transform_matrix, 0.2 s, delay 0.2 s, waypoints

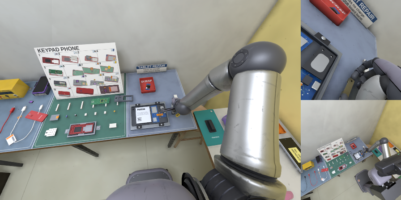R 473 -179 822, 1 6 -100, 98 -21 0, 21, tips 14 15 91, 14 61 91, 5 37 60, -8 34 54. Base. Camera 122 -9 1441, 57 -6 -82, -11 -99 0
matrix: 0.213 0.977 0.009 0.473 0.975 -0.213 0.056 -0.179 0.057 -0.004 -0.998 0.822; gripper: 0.021; thumb: 0.014 0.015 0.091; index: 0.014 0.061 0.091; middle: 0.005 0.037 0.060; ring: -0.008 0.034 0.054
base: 0.000 0.000 0.000

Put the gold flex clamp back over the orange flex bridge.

matrix: 0.213 0.977 0.009 0.471 0.976 -0.213 0.056 -0.176 0.056 -0.004 -0.998 0.835; gripper: 0.006; thumb: 0.014 0.018 0.090; index: 0.015 0.056 0.090; middle: 0.005 0.037 0.058; ring: -0.008 0.034 0.052
